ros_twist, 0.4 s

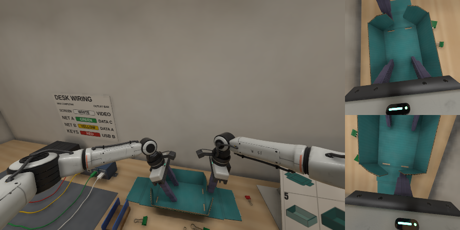R 561 -71 30, 0 8 -100, 100 6 0, 0. L 526 91 19, 3 -43 -90, -100 -6 0, 63. Base. Camera 159 20 534, 91 20 -35, 22 -98 0

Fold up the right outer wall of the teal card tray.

right_twist: {linear: {x: -0.042, y: -0.215, z: -0.011}, angular: {x: -0.19, y: -0.02, z: 0.12}}
right_gripper: {position: 0.019}
left_twist: {linear: {x: 0.000, y: 0.000, z: 0.000}, angular: {x: 0.00, y: 0.00, z: 0.00}}
left_gripper: {position: 0.064}
cmd_vel: {linear: {x: 0.000, y: 0.000}, angular: {z: 0.000}}
